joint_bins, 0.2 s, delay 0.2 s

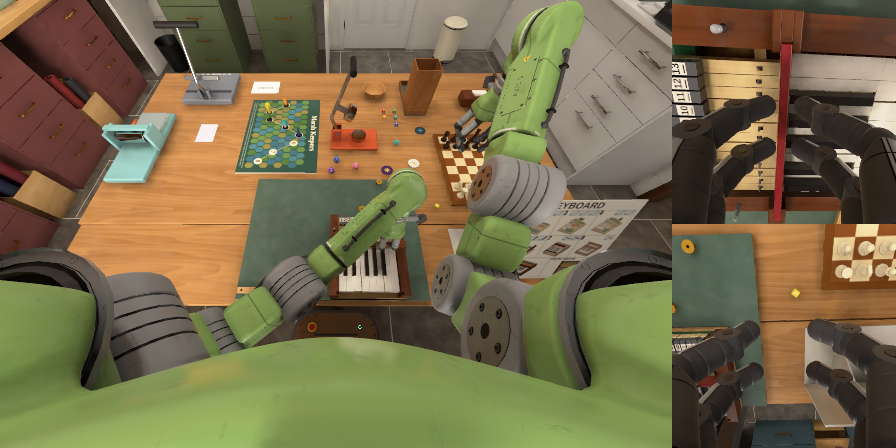R joints 20 31 79 3 119 148 -170, 581 -377 1103, 0 0 -100, 0 -100 0, 34, tips 18 -25 147, 18 25 147, -18 25 147, -18 -25 147. L joints -50 -4 68 43 55 -139 104, 370 -151 913, -4 1 -100, -100 -2 4, 12, tips 18 15 147, 18 -14 146, -18 -14 147, -18 14 146. Torso joints 735. Base. Head 0 63. Camera 97 -3 1561, 45 0 -89, 0 -100 0

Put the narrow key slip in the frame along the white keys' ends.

128 127 130 128 128 128 128 69 128 128 128 128 128 128 128 128 128 128 128 128 128 128 129 127 129 127 129 25 128 128 128 128 128 128 128 128 128 128 128 128 128 95 128 128 128 128
